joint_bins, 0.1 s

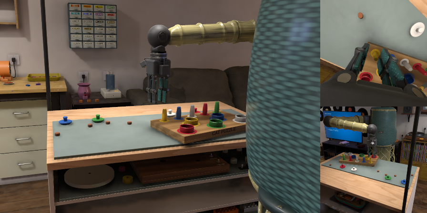R joints 95 36 84 110 93 86 -103, 681 -46 128, -1 0 -100, -6 -100 0, 34. Torso joints 614. Camera -240 675 380, 76 -61 -24, -62 -79 2

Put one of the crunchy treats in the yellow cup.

127 121 128 117 128 128 124 78 128
